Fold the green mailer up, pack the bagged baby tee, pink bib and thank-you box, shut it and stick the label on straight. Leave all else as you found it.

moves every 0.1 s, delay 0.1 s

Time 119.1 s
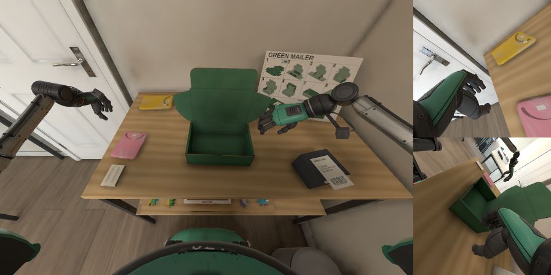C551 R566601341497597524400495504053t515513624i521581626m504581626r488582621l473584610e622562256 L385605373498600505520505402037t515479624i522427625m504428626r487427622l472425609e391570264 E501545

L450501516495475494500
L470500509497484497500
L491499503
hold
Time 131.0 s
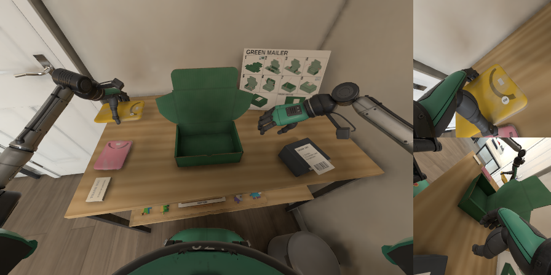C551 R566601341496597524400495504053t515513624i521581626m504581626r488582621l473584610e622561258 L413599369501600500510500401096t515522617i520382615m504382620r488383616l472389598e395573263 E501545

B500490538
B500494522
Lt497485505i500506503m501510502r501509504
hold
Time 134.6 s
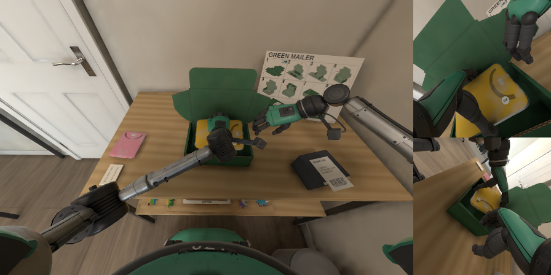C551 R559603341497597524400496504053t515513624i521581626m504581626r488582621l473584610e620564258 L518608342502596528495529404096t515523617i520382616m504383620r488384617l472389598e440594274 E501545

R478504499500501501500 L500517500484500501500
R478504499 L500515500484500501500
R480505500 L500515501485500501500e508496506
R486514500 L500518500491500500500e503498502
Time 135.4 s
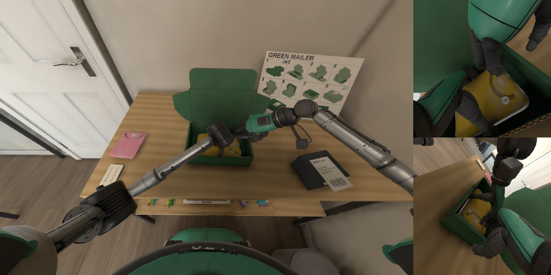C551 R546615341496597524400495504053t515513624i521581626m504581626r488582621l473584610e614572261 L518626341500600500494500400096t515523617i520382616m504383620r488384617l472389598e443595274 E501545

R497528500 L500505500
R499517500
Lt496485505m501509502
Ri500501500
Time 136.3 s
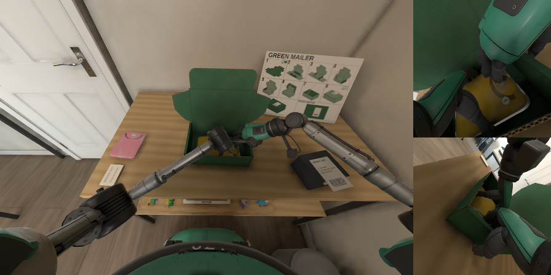C551 R545624341495597524400494504054t515513624i521581625m504581626r488582621l473584610e613575260 L518628341500600500494500400096t515524617i520381616m504382620r487383616l472389598e443595273 E501545

Lt500502499i500498498m500498498r500499499l500498498
Lt499503498i500498498m500499498r500499498l500497497
Lt497504497i500497497m500497497r500497497
Ri501501500 Lt497505496i500497497m500498497l500496497
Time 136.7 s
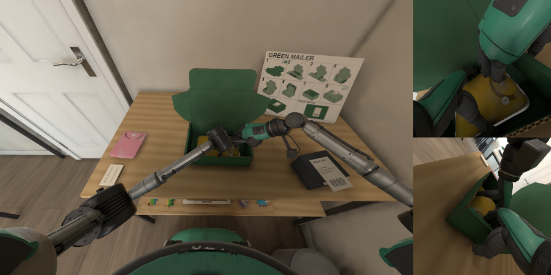C551 R545624341495597524400494504054t515513624i520581625m504581626r488582621l473584610e613575260 L518628341500600500494500400096t515524616i520378613m504379618r487379614l473390598e443595273 E501545

Lt500506495i500499498m500498497
Lt501508495i500501501m500498498l499496496
L500497500i500503503m500497498r500500501
Ri501500500 L500485500t501509495i501500502m500500499r500499499l498494495
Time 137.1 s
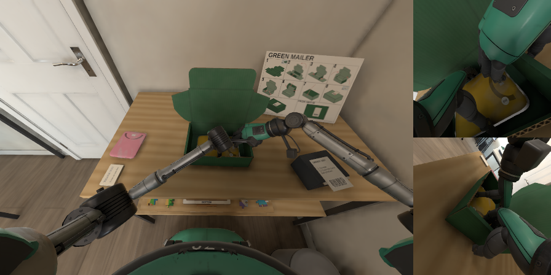C551 R545624341495597525400494504054t515513624i521582625m504581626r488582621l473584610e613575260 L518628341500600500494500400096t514524615i520377612m504379617r487377612l473386595e444595273 E501545

L500472500t501503498i501498498m500502500r500503502l499497498
Ri501500500 L500469500t500492504i500503501m500504501r500504502l499499499
L500477499t501477509i499511505m500508503r500503502
L500481500t501472510i499513506m500510503r500501500l500499500
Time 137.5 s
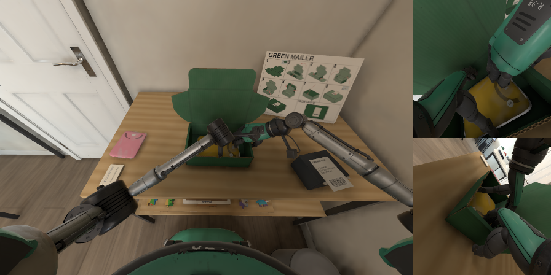C551 R545624341495597525400494504054t515513624i521582625m504581626r488582621l473584610e613575260 L518618341500600500494500400096t515521617i521379613m504383617r487380614l472385594e444594276 E501545

R501499499i501499501 L500480500t501480506m500507502
R503480499 L496472499499502500500t500499500i501500500m500498499r500498498l500498498e498493510
R505458499500501499500 L490465497499504500500t499520493i501490496m500489495r500495496l499496496e489488514
R508449499500503501500i500499500 L474473496500510500500t498531487i501486493m500484493r500493495l499494494e470491507
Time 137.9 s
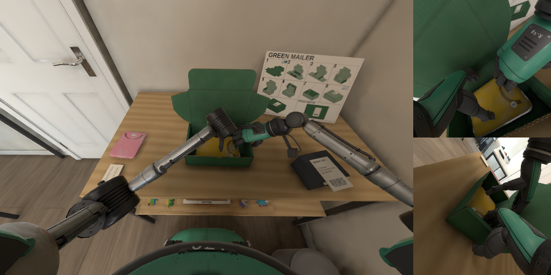C551 R546618341496597524400494505054t515513624i522581626m504581626r488582621l473584610e615571260 L516607340500600500492500400096t516502624i521388617m504388619r487380613l472384593e443590280 E501545

R511453498499506504500i499500500 L459487496500517500500t500526487i500489494m500488494l499496496
R516464496499512508500 L450496496499521500500t497513492l499497497
R522473495498517511500e522476473 L448498496499522499500t500504496
R526479494498521513500 L448499496499522499500t501501499
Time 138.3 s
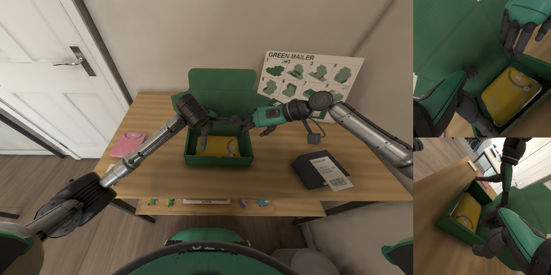C551 R551600340491596525403486518054t515513624i521581626m504581626r488582621l473584610e622563253 L499602339500600500467500406096t514531611i521375611m504374612r487374608l470379588e421588274 E501545

R528480494498523515500 L448498496499521500500
R528481494498523515500 L448498496499521500500
R526481494498522515500 L449498496500521499500
R521482494498520514500e508420482 L452499497500520499500e477488484
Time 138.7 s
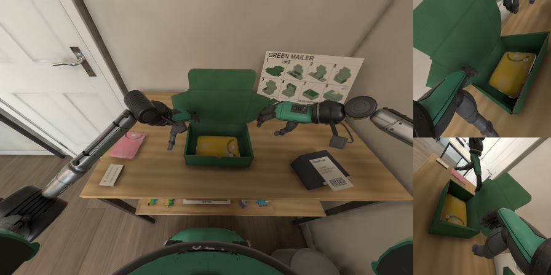C551 R562591337479594527419468549054t515513624i521581626m504581626r488582621l473584610e631541239 L477601337501600499439500421096t515532611i521375610m504374612r487374608l470378588e400581264 E501545

R519485496498519512500 L455499497499518499500e472480481
R520489499499516508500 L455500497499518499500
R511495498499508504500 L451497497500520500500
R503500498 L450499496499521500500
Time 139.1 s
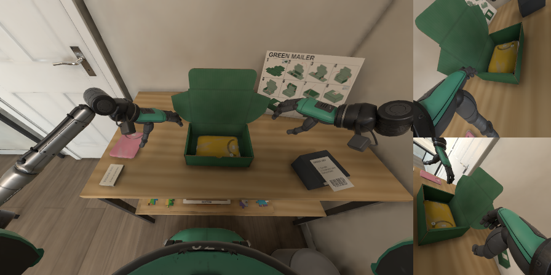C551 R570585336472591532439458567054t515513624i521581626m504581626r488582621l473584610e631523234 L457601335502600499419501442096t515532611i521375610m504374612r487374608l470378588e390572256 E501545

L449499498499521500500
L451503500499522500500
L453507503499522500500
L456513509499521500500
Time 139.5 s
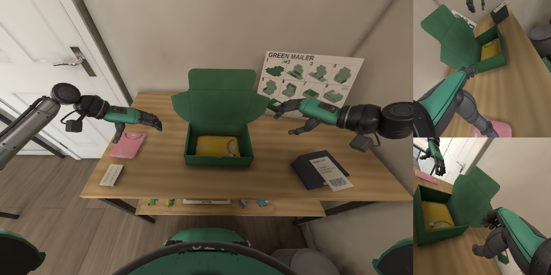C551 R570585336472591532440458568054t515513624i521581626m504581626r488582621l473584610e631523234 L436601335502600499404502471096t515532611i521375610m504374612r487374608l470378588e386567254 E501545

L459519515499522500500
L462525520499523501500
L465529523499522501500
L474524518499517501500
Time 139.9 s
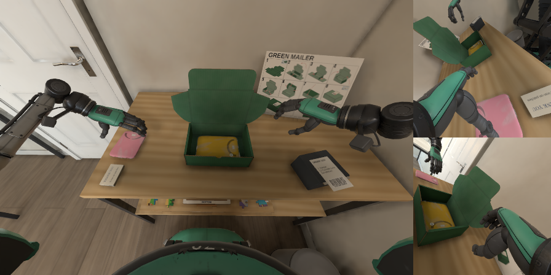C551 R570585336472591531440458568054t515513624i521581626m504581626r488582621l473584610e631523234 L418609342503600498400503503096t515532611i521375610m504374612r487373608l470378588e393569268 E501545

L489512509499509501500
hold
hold
L500500499
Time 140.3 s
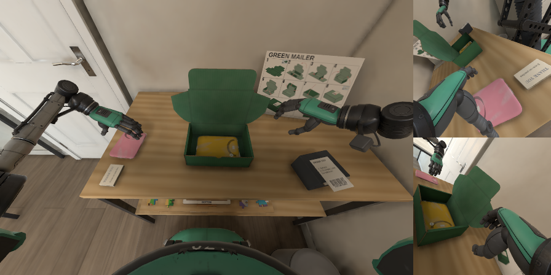C551 R570585336472591531440458568054t515513624i521581626m504581626r488582621l473584610e631523234 L414614345503600497401503515096t515532611i521375610m504374612r487373608l470378588e396568273 E501545

L499500500500500501500
hold
L499501500
L499501499
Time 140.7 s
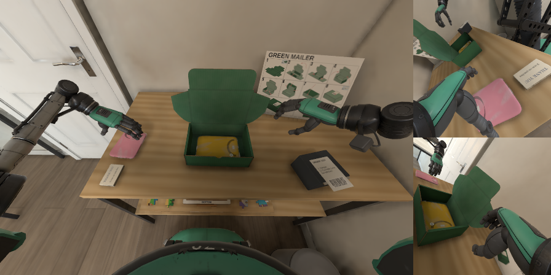C551 R570585336472591531440458568054t515513624i521581626m504581626r488582621l473584610e631523234 L413614345502600497401502515096t515532611i521375610m504374612r487373608l470378588e396568272 E501545

L499500499
hold
hold
L498516500
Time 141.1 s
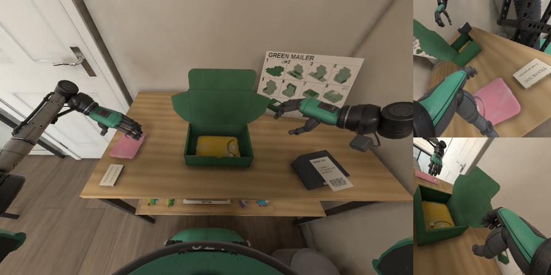C551 R570585336472591531440458568054t515513624i521581626m504581626r488582621l473584610e631523234 L413614345502600497401502515096t515532611i521375610m504374612r487373608l470378588e396568272 E501545

L497532500
L498534500
L499527500
L500524500
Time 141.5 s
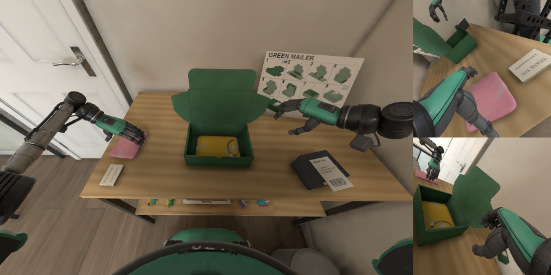C551 R570585336472591531440458568054t515513624i521581626m504581626r488582621l473584610e631523234 L412627345502600497401502515096t515532611i521375610m504374612r487373608l470378588e399571273 E501545

L501523500
L500514500
hold
L499506499t499499501
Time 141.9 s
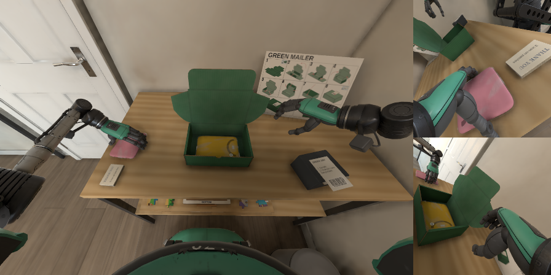C551 R570585336472591532440458568054t515513624i521581626m504581626r488582621l473584610e631523235 L412632346502600498401502515096t516534609i521375610m504373611r487373608l470378588e400572275 E501545

Lt499498501
L499505499
L499499499m500502502
L500494499t499496504i500501502m500503503r500503502l501503503
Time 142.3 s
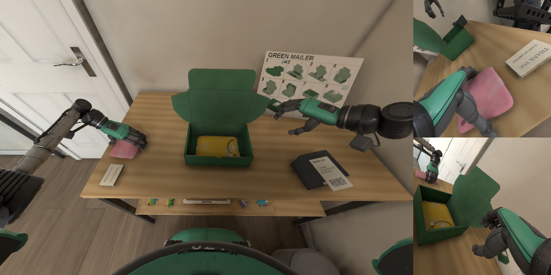C551 R570585336472591531440458568054t515513624i521581626m504581626r488582621l473584610e631523234 L412632345502600497401502515096t515533609i521375610m504373611r487373608l470378588e400572274 E501545

L500494500t500491507i500507506m500508506r500509507l502505505e496495499
L500496500t501490507i500510508m500505504r500505504
Li500507505m500505504r500505504l501504503
Li500504502m500505503r500504503l500504504
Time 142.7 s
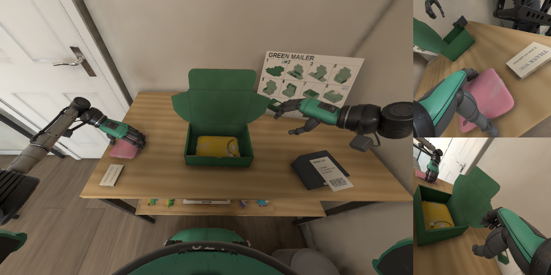C551 R570585336472591531440458568054t515513624i521581626m504581626r488582621l473584610e631523234 L412630345502600497401502515096t515525616i521383618m504380617r487380614l472384593e399571274 E501545

Lt500501499i500502501m500504503
Lt500500499
Lt500498501
Lt500493503i500504502m500504501
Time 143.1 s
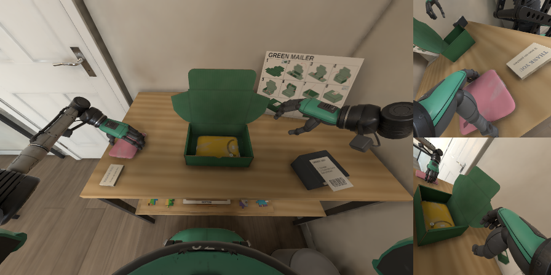C551 R570585336472591531440458568054t515513624i521581626m504581626r488582621l473584610e631523234 L412630345502600497401502515096t515524616i521385619m504381619r487384616l472387596e399571274 E501545

Lt500485505i500509503m500507502
Lt500482505i500509503m500508502
L500504500t500489504i500506502m500505502r500507504l500506505
L500506499t500498501i500502501m500502501
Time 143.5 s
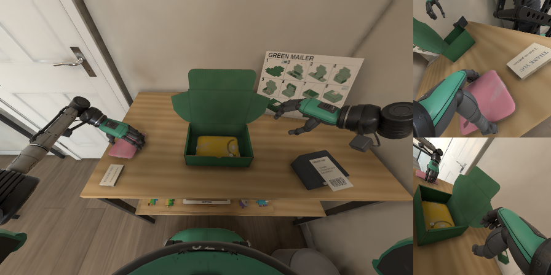C551 R570585336472591532440458568054t515513624i521581626m504581626r488582621l473584610e631523234 L412630346502600497401502515096t515519618i521388620m504385620r487386618l472388597e399571274 E501545

Lt500496502i500503502
Lt500488504i500507503m500504502
L499506500t501480505i499510503m500505502r500503501
Lm500506502
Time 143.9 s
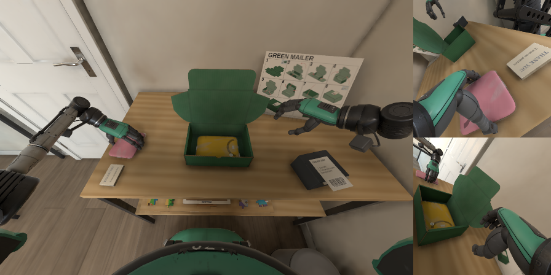C551 R570585336472591532440458568054t515513624i521581626m504581626r488582621l473584610e631523235 L412629346502600498401502515096t515518619i521390621m504385620r487389620l472393600e399571274 E501545

Lt500479505i499512504m500509503r500503501l500502502
hold
Lm500509503r501503501
L500507499
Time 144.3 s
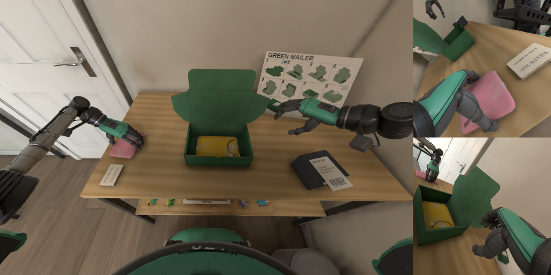C551 R570585336472591532440458568054t515513624i521581626m504581626r488582621l473584610e631523235 L412629346501600498401502515096t516516620i520392622m504387621r487391620l472397603e399571274 E501545

L500503499t499479504i500512503m500509503l500499500
L500497499
L500491499i500513504m500508503r500503501l500501500
L500482500
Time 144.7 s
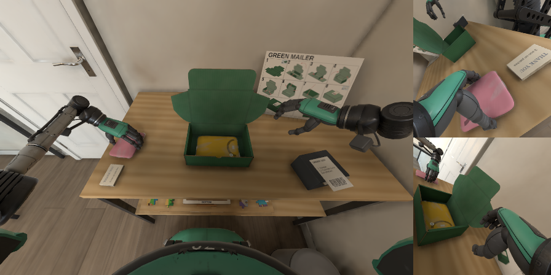C551 R570585336472591531440458568054t515513624i521581626m504581626r488582621l473584610e631523234 L412627345502600497401502515096t515512622i521392622m504391623r488391620l472397603e399570273 E501545

L500470500t500483503i500515504r500504501l500501501
L500463500
L500474499t500482503i500514504r500503501
Lr500506502
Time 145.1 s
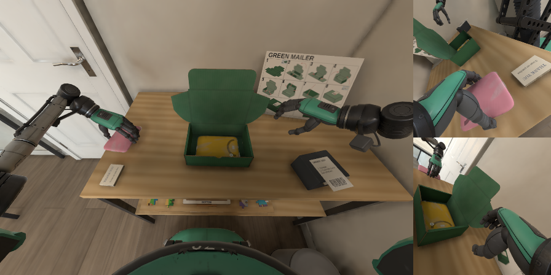C551 R570585336472591531440458568054t515513624i521581626m504581626r488582621l473584610e631523234 L412615345501600497401502515096t515511622i521394624m504393624r488393621l472397603e396568273 E501545

hold
L500500501
Lt500481503r500503501
L503498498500498500500t500479504i499514504m500505501l500502501
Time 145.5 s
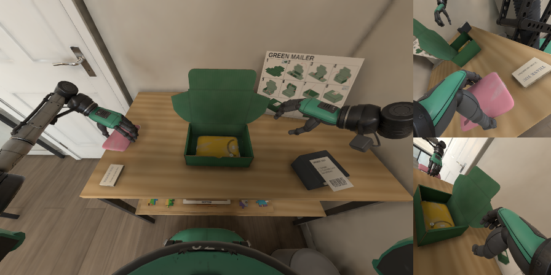C551 R570585336472591531440458568054t515513624i521581626m504581626r488582621l473584610e631523234 L412615345502600497401502515096t515511622i521395624m504394624r488394622l472398603e396567273 E501545

L514488488500491500500
L525477478500483500500
L532472474500479501500
L536473475500478500500
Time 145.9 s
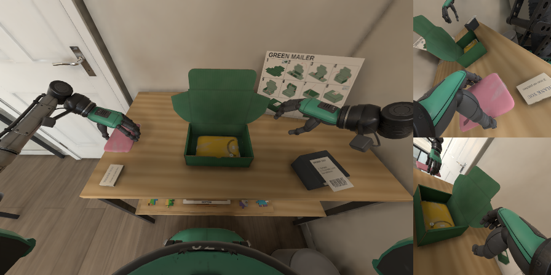C551 R570585336472591531440458568054t515513624i521581626m504581626r488582621l473584610e631523234 L421607338501600497400501494096t515512622i521396625m504395625r488395622l472400604e388568260 E501545

L540478480501477499500
L543484487500477499500
L547490494500478499500e495495492
L549495499500478500500e501502501
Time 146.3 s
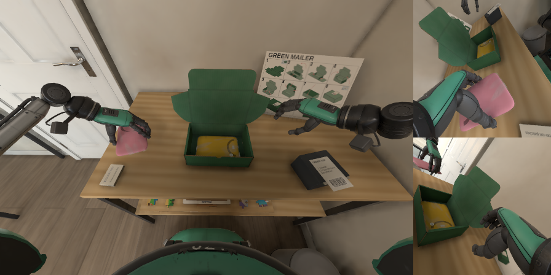C551 R570585336472591531440458568054t515513624i521581626m504581626r488582621l473584610e631523234 L439600332501600498408500461096t515511623i521396625m504395625r488395622l472400604e383564251 E501545

L551499502500478500500
L553501504501478500500
L553501505501478500500
L553501505501478500500
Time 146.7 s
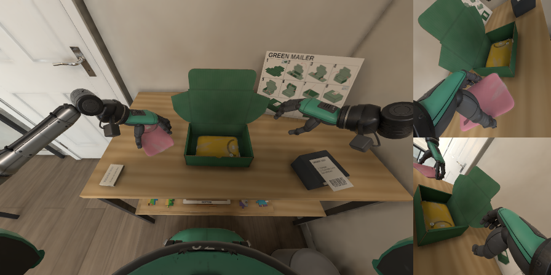C551 R570585336472591531440458568054t515513624i521581626m504581626r488582621l473584610e631523234 L461600333501600498426499433096t515511623i521396625m504395625r488395622l472400604e389571257 E501545

L554501505501478500500t501479503i500513503m500503500r499504501
L554501505501478500500
L553501505501478501500
L553501505501478501500
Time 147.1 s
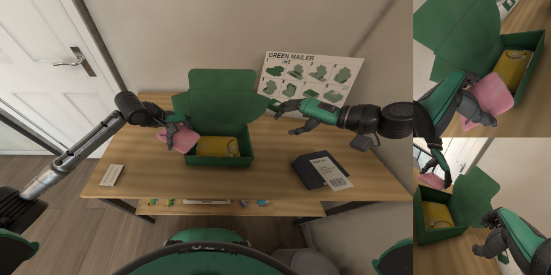C551 R570585336472591531440458568054t515513624i521581626m504581626r488582621l473584610e631523234 L484601335501600499451499413096t517510623i521394624m504394624r487394622l472400604e406582269 E501545

L553501505501478501500t498481502i500516504
L553501504501478501500
L553502504501479501500
L549505505501480501500e553498520
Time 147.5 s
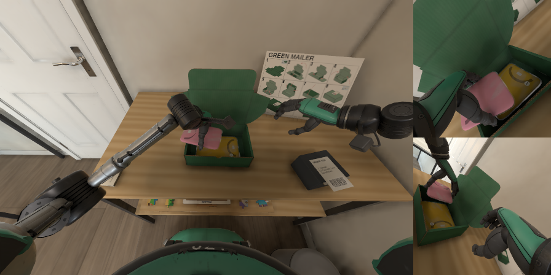C551 R570585336472591531440458568054t515513624i521581626m504581626r488582621l473584610e631523234 L507602338501600499482499402096t517509623i521394624m504394624r487394622l472400604e431588280 E501545

L535515506501486501500t497483502m501505501r501505501e532494515
L519526507501493500500e514498505
L506532506500497500500
L500533504
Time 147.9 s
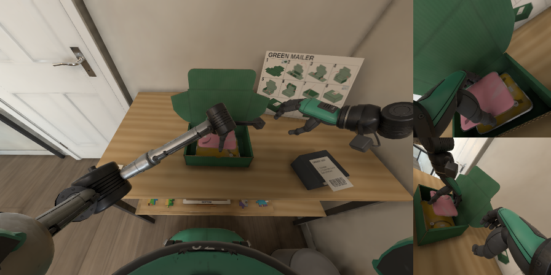C551 R570585336472591531440458568054t515513624i521581626m504581626r488582621l473584610e631523234 L517611340500600500497500400096t516509623i521394624m504394625r488394622l472400604e440587283 E501545

L499531502
L500527501
L500516500
hold
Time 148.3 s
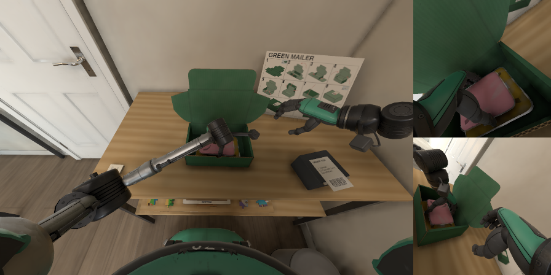C551 R570585336472591531440458568054t515513624i521581626m504581626r488582621l473584610e631523234 L517622341500600500496500400096t516509623i521394624m504394625r488394622l472400604e440590280 E501545

Lt497483502r500506502
hold
L500500500
hold
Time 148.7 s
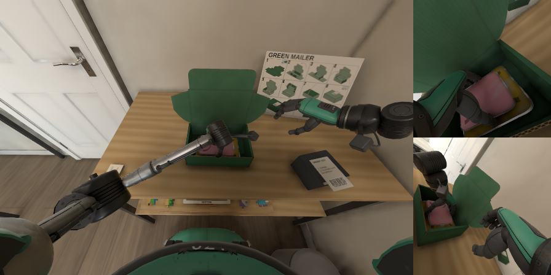C551 R570585336472591531440458568054t515513624i521581626m504581626r488582621l473584610e631523234 L517622341500600500497500400096t515509623i521394624m504394625r488394622l472400604e439590280 E501545

hold
L501499500
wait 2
L500500500
hold
Lt499492501i500508502m500502500r500503501
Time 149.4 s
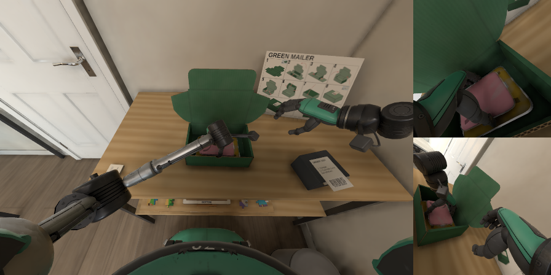C551 R570585336472591531440458568054t515513624i521581626m504581626r488582621l473584610e631523234 L517622341500600500496500400096t515509623i521395624m504394625r488394622l472400604e440590280 E501545

Lt501500500i500501500m500500501r500500501
Lt500501500i500499500m500499500r500499499l500499499
Lt499502500i500499499m500499500r500499499l500498499
Lt499501500i500499499m500498499r500498498l500497498
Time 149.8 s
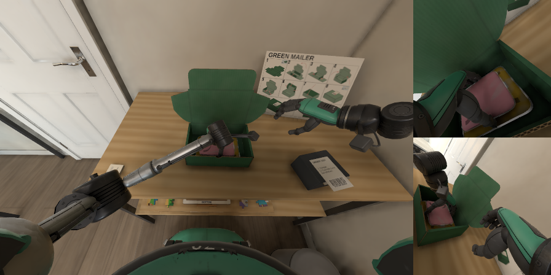C551 R570585336472591531440458568054t515513624i521581626m504581626r488582621l473584610e631523234 L517622341500600500496500400096t515513622i521392623m504392625r487393622l472399604e440590280 E501545

Lt499500500i500498499m500497499r500497498l500497498
Lt500507497i500491495m500493496r500492495l500492495
Lt500514492i500488491m500490493r500489493l499486490
Lt500511494i500490493l500489492
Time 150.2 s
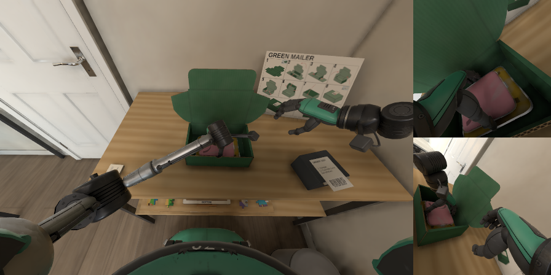C551 R570585336472591531440458568054t515513624i521581626m504581626r488582621l473584610e631523234 L517622341500600500496500400096t515521619i521384618m504385620r487384616l472389598e440590280 E501545

Lt503504497i500496498m500497498r500496498l500495496
Lt501499500i500502502r500501501l501500500
Ll500501501
Lr500501500
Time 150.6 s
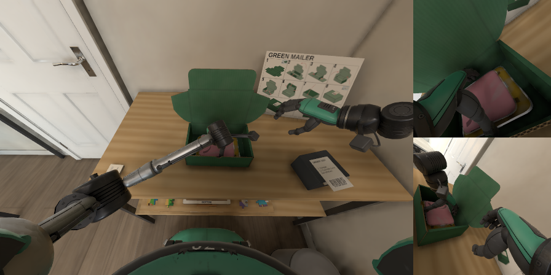C551 R570585336472591531440458568054t515513624i521581626m504581626r488582621l473584610e631523234 L517622341500600500496500400096t516525617i521382617m504382618r487381615l472385594e440590280 E501545

hold
L500492500
L500478500
L500464499
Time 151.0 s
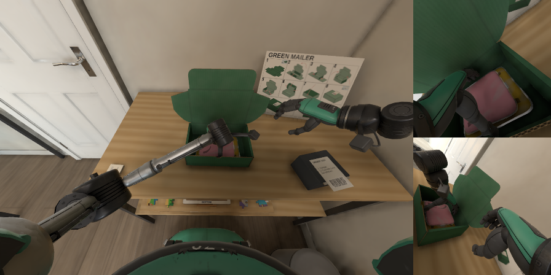C551 R570585336472591531440458568054t515513624i521581626m504581626r488582621l473584610e631523234 L517618341500600500497500400096t516524616i521382617m504382618r487382614l472385594e440589281 E501545

L498457497500501500500e501488513
L489462494500505500500
L474478491500512500500
L460493488499517500500
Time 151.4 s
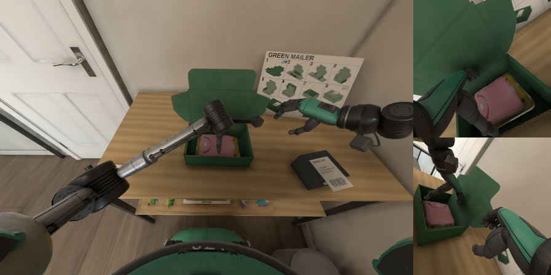C551 R570585336472591531440458568054t515513624i521581626m504581626r488582621l473584610e631523234 L512604339500600501488501401096t516524616i521382617m504382618r487382614l472385594e434586283 E501545

L452502486499520500500
L450505485499522500500
L450505485499522500500
L450505485499522500500
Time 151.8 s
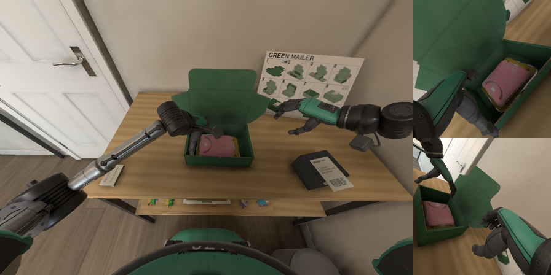C551 R570585336472591531440458568054t515513624i521581626m504581626r488582621l473584610e631523234 L491605333500600500458500409096t516524616i521382617m504382618r487382614l472385594e409583272 E501545

L450506485499522500500
L450506485499522499500
L449506485499522499500
L449505485499522500500
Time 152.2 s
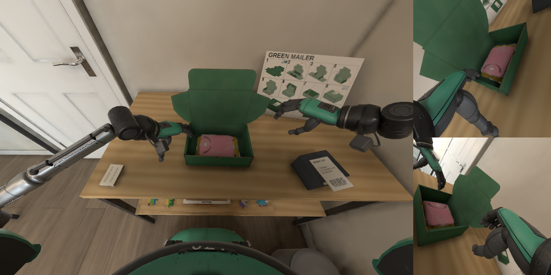C551 R570585336472591531440458568054t515513624i521581626m504581626r488582621l473584610e631523234 L470607326500600500430500428096t516524616i521382617m504382618r487382614l472385594e387569256 E501545

L449505486499521500500
L449505486499521499500
L449506486499521500500
L449506487499521500500
